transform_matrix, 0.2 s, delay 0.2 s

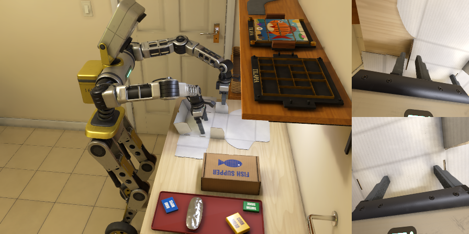R 483 5 17, 26 -2 -96, -9 -100 0, 109. L 582 145 84, 0 -1 -100, -8 -100 1, 26. Base. Camera 541 -1401 1060, -12 81 -57, 99 12 -4
right matrix: 0.960 -0.092 0.264 0.483 -0.089 -0.996 -0.024 0.005 0.265 0.000 -0.964 0.017; gripper: 0.109
left matrix: 0.997 -0.079 0.000 0.582 -0.079 -0.997 -0.011 0.145 0.001 0.011 -1.000 0.084; gripper: 0.026
base: 0.000 0.000 0.000

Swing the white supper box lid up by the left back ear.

right matrix: 0.962 -0.092 0.256 0.483 -0.089 -0.996 -0.024 0.005 0.257 0.000 -0.966 0.003; gripper: 0.110
left matrix: 0.996 -0.086 0.001 0.585 -0.086 -0.996 0.002 0.146 0.001 -0.002 -1.000 0.054
